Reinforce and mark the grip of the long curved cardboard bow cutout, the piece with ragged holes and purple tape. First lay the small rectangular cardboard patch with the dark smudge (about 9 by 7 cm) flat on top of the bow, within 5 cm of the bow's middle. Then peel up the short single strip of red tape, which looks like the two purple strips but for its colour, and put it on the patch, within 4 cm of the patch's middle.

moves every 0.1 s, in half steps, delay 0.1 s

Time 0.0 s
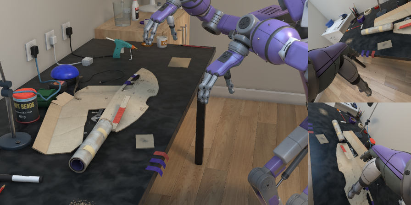C524 R511615655500600500413500451096t515488623i521606624m504606625r487607622e570612713 L551631556500600500587500550096t515512623i521394624m504394625r487393622e612592504

hold
Rm500498500
Ri498500500m500481499r500489501
Ri496500500m500456485r500458494
Ri495500500m502444462r502436467
Rm502457456r503448447
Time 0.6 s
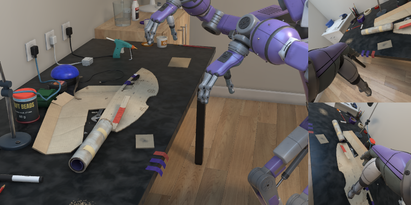C524 R511615655500600500413500451081t515488623i518606624m504563611r488565615e570612713 L551631556500600500587500550096t515512623i521394624m504394625r487393622e611592504

Ri498500500m502481468r502476456
Rm501495486r501496478
Rm500499494r500499493
Ri499499500m500500495r500500495
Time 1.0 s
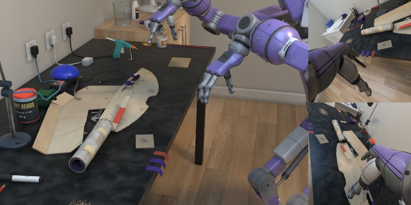C524 R511615655500600500413500451072t515488623i516605624m506543578r490540570e570612713 L551631556500600500587500550096t515512623i521394624m504394625r487393622e612592504

Rt500506501i499494501 L503498492
Rt500511501i500489501 L507492483500498500500
Rt500512501i500486499 L515484461500496500500
Rt500511499i500487493 L523474436500492500500
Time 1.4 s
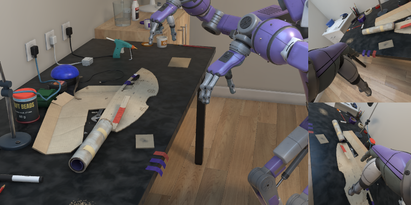C524 R511615655500600500413500451053t515499624i515591624m506544574r490540567e570612713 L553629551500600500586500551096t515512623i521394624m504394625r487393622e615592502

Rt500510494i500494496 L531466416500490500500
Rt500506495i500496494 L538462407500490500500e580492458
Rt500504494 L538462405500490500500
Rt500503501i500494497r500500499 L536460403500488500500
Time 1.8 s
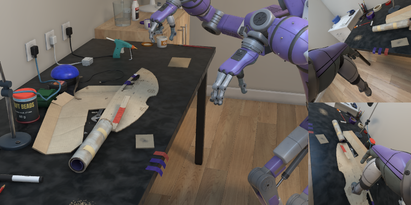C524 R511615655500600500413500451042t515507619i515585618m506544574r490540567e570611713 L559622534500600500582500557096t515512623i521394624m504394625r487393622e630591493

Rt500500499i500500499 L534464406500488500500
Rt498501498 L533466412498490500500
L528472432498492500500
Rt500500498 L518480451
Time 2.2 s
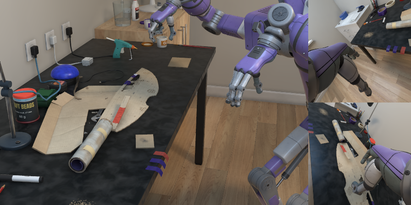C524 R511615655500600500413500451040t514509617i515584617m506544574r490540566e570611713 L566614515499600500578500563096t515512623i521394624m504394625r487393622e643592489

Rt501500499 L508490475500498498500
hold
hold
hold
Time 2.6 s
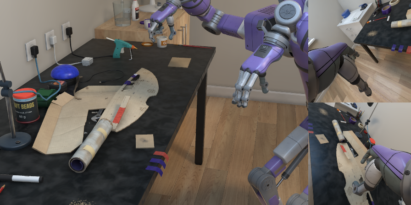C524 R511615655500600500413500451040t515509616i515585617m506544574r490540566e570611713 L567614513500600500577500563096t515512623i521394624m504394625r487393622e645592488

L502500500
R498504502498502498500
R496510504496504498500 L500500500
R492516503494508496500
R490522503493510491500e498520498
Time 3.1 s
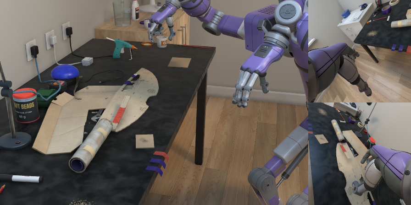C524 R510617655502600498412500453040t515509616i515585617m506544574r490540566e570613713 L567614513500600500577500563096t515512623i521394624m504394625r487393622e645592488

R486530503489512489500e495528494 Le504496500
R484536499487514489500e491534489
R482542497487516487500e493536489
R481548488485516485500e489538485
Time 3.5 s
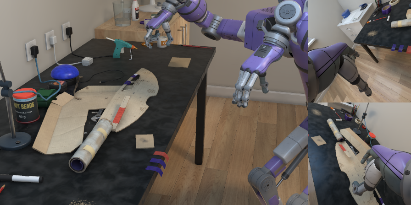C524 R507624655509599488408504462040t515509616i515585617m506544574r490540566e569619712 L567613513500600500577500563096t515512623i521394624m504394625r487393622e645591488

R478556480484518481500e486542481
R476558470484516481500e480544474
R477558458486514481500e475546466
R478558444487514481500e469544459
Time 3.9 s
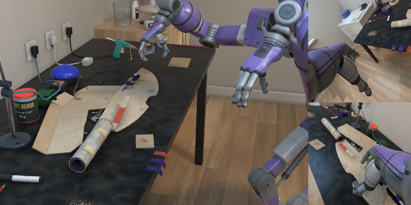C524 R502637647523594474405515472040t515509616i515585617m506544574r490540566e564628706 L567613513500600500577500563096t515512623i521394624m504394625r487393622e645592488

R480558430488512479500e466540453
R483558414490510479500e460536445
R486550403493508481500e457528438
R489544393497506484500e455520434
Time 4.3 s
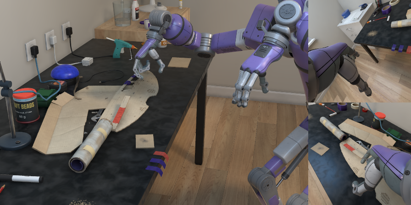C524 R499647631533588467406527477040t515509616i515585617m506544574r490540566e556635695 L567614513500600500577500563096t515512623i521394624m504394625r487393622e645592488

R493536383501504488500e452510426
R497526383503502492500e454500426
R502518382506500495500e454490422
R503512384510500499500e454480420
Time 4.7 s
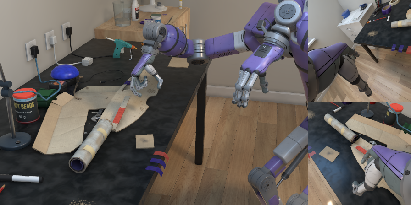C524 R499653607540586469408534479040t515509616i515585617m506544574r490540566e546636679 L567614513500600500577500563096t515512623i521394624m504394625r487393622e645592488

R505504386514500503500e458470420
R506498398515500509500e464462425
R506490406517500513500e468454425
R505486418517502515500e475452434
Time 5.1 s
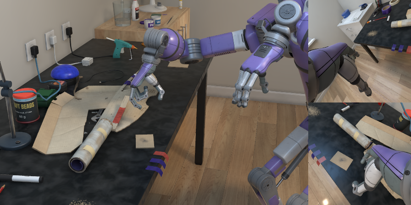C524 R499653585535591479407532483040t515509616i515585617m506544574r490540566e538628663 L567614513500600500577500563096t515512623i521394624m504394625r487393622e645592488

R502482428516504519500e479446436
R499480438516506521500e485444443
R496478450516506523500e490446449
R491476459514504523500e494448455
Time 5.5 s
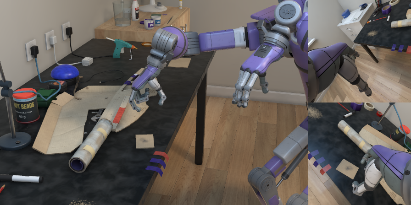C524 R498649572521597490403520490040t515509616i515585617m506544574r490540566e534617650 L567614513500600500577500563096t515512623i521394624m504394625r487393622e645592488

R491476467512504521500e497452462
R490476477511506519500e499456466
R490476479509504519500e500462470
R489480485507504517500e502470478
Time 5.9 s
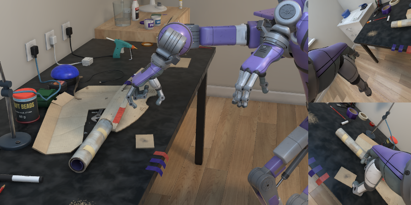C524 R495644566505600498400505494040t515509616i515585617m506544574r490540566e534607643 L567614513500600500577500563096t515512623i521394624m504394625r487393622e645592488

R493484491505504512500e503478488
R496490496503502508500e501484490
R498496498
hold
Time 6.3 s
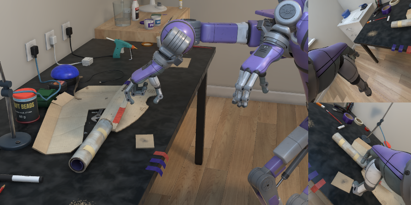C524 R494642566500600500400500496040t515509616i515585617m506544574r490540566e534604640 L567614513500600500577500563096t515512623i521394624m504394625r487393622e645592488

hold
R500500500
hold
R500508500
R500522500
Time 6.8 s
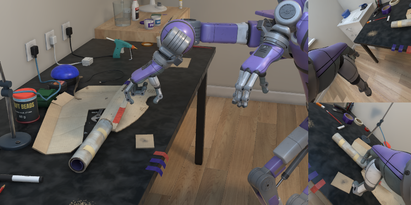C524 R494643565500600500400500496040t515509616i515585617m506544574r490540566e534604640 L567614513500600500577500563096t515512623i521394624m504394625r487393622e645592488

R500546500
R500572500
R500592500
R500600500e502542502
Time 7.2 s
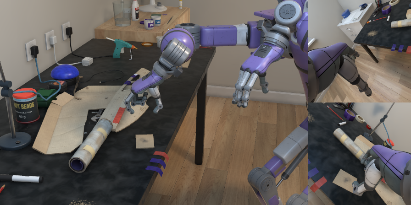C524 R494656565500600500400500496040t515509616i515585617m506544574r490540566e534611641 L567614513500600500577500563096t515512623i521394624m504394625r487393622e645592488

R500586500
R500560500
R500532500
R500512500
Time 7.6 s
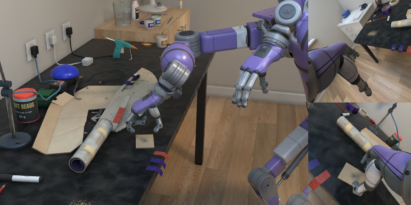C524 R494669565500600500400500496040t515509616i515585617m506544574r490540566e534617641 L567614513500600500577500563096t515512623i521394624m504394625r487393622e645592488

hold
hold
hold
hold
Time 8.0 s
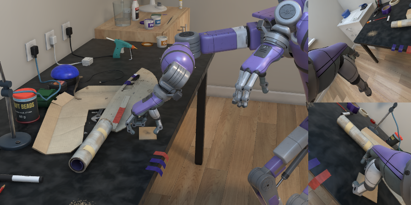C524 R494669565500600500400500496040t515509616i515585617m506544574r490540566e534617641 L567614513500600500577500563096t515512623i521394624m504394625r487393622e645592488

R501500512
R504502528
R508504553500502500500
R510506569
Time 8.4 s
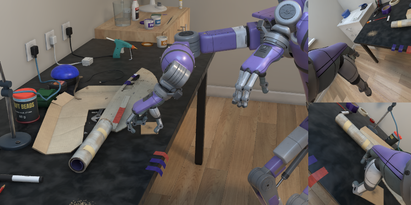C524 R495670571500600500400500496040t515509616i515585617m506544574r490540566e534618647 L567614513500600500577500563096t515512623i521394624m504394625r487393622e645592488

R509504561
R507502543
R503502518
hold
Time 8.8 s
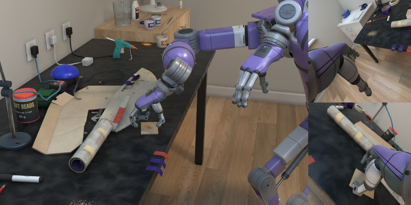C524 R497670581500600500400500497040t515509616i515585617m506544574r490540566e535618656 L567614513500600500577500563096t515512623i521394624m504394625r487393622e645592488

R500500500
hold
R500500502t500498503i500503504
R501500508t500497505i500503505
R503502518t500497504
R505502535500502500500e503490532
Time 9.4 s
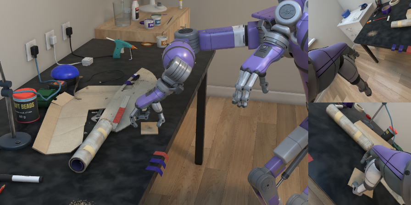C524 R497670582500600500400500497044t515507620i515588621m506544574r490540566e535618658 L567614513500600500577500563096t515512623i521394624m504394625r487393622e645592488

R506506547e506492545
R507510539
R504518524
R501524512
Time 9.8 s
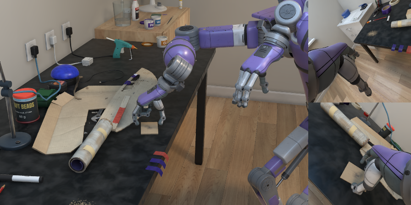C524 R498673590500600500400500497045t515506621i515588622m506544574r490540566e536618665 L567614513500600500577500563096t515512623i521394624m504394625r487393622e645592488

R500528506
R500526500
R500520498t499500500
R502522500t501500500
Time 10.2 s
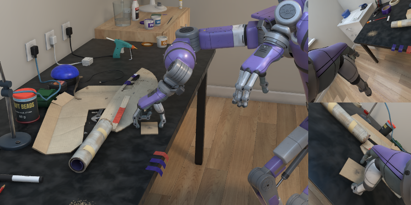C524 R498676590500600500400500497045t513506621i515588622m506544574r490540566e537619666 L568613513500600500577500563096t515512623i521394624m504394625r487393622e645592488

hold
Rt502501500
Ri501500500
R500522502t502502499i501497496
R500524502t502506492i501495493
R500524502t502506492i500494493
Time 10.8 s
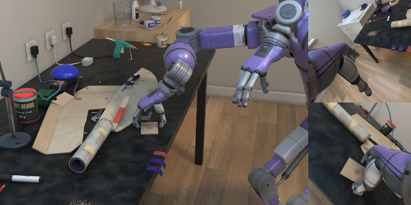C524 R499676590501600500400501497042t513507618i515585618m506544574r490540566e537620665 L567614513500600500577500563096t515512623i521394624m504394625r487393622e645592488

R498526502t502506492i500496492
R498522502t501505493i500495493
R502518502t501505495i501495495
Rt500501501i500498501
